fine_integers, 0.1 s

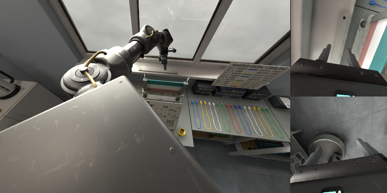R 59 -402 654, 0 0 -100, -71 -71 0, 110. L 657 538 1017, 19 -17 -97, -68 -74 0, 48. Base. Head 55 57. Camera 91 57 1608, 32 45 -83, 82 -58 0
5943,-40194,65362,28992,-12000,-56,11000,65690,53762,101693,28215,-11003,3719,4826,0,0,0,9575,9879

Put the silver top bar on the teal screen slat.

5927,-40154,65398,28987,-11999,-48,11000,63562,55761,100077,28193,-11018,3730,4826,1,1,-2,9567,9876
